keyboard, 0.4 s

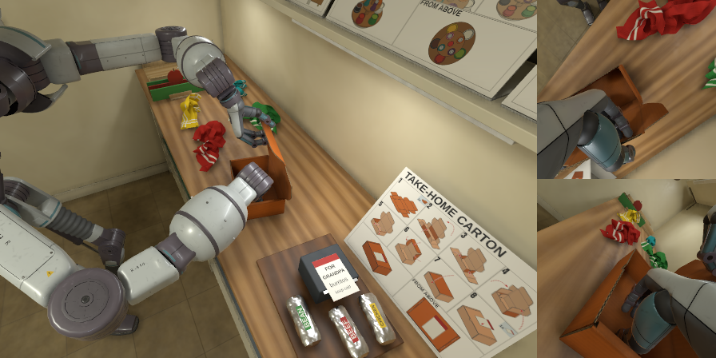R -19 774 691, 28 95 13, -26 -5 96, 32, tips 21 32 153, 30 84 155, 5 83 155. L 8 567 810, 89 41 21, 37 -91 21, 18, tips 21 -40 152, 30 -75 154, 6 -83 155. Base. Camera 1659, 1 70 71, 100 -2 0

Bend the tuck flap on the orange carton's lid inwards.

R> x16 thumb 0 1 0 index 0 -1 0 L> a3 r5 w1 i2 l8 x3 thumb 0 2 0 index 0 -3 1 middle 0 -2 1
